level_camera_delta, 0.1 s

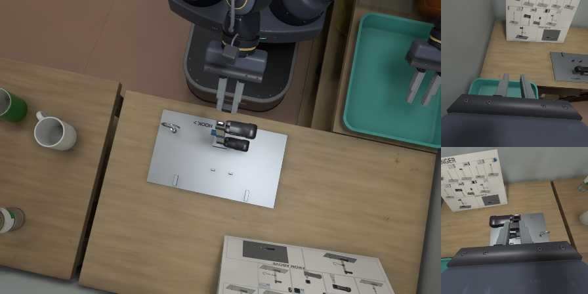R 12 783 184, -15 68 -71, -98 0 21, 19. L 441 867 220, -16 64 -75, -98 0 21, 24. Base. Camera 1104, 0 99 12, 100 0 0

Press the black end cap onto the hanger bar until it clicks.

R500500500500500500481 L500500500 B500500500
